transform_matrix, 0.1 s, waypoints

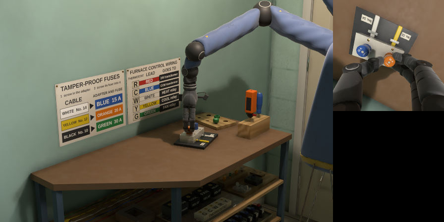R 734 148 81, 0 0 -100, -60 80 0, 20, tips 0 -22 175, 15 20 177, -15 21 178. Camera -669 1781 808, 66 -69 -29, -73 -69 -1
matrix: -0.798 -0.603 0.000 0.734 -0.603 0.798 0.004 0.148 -0.003 0.003 -1.000 0.081; gripper: 0.020; thumb: 0.000 -0.022 0.175; index: 0.015 0.020 0.177; middle: -0.015 0.021 0.178

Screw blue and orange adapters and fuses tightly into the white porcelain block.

matrix: -0.976 -0.218 -0.006 0.735 -0.218 0.976 0.000 0.148 0.006 0.002 -1.000 0.081; gripper: 0.005; thumb: 0.000 -0.007 0.169; index: 0.015 0.007 0.173; middle: -0.015 0.009 0.173
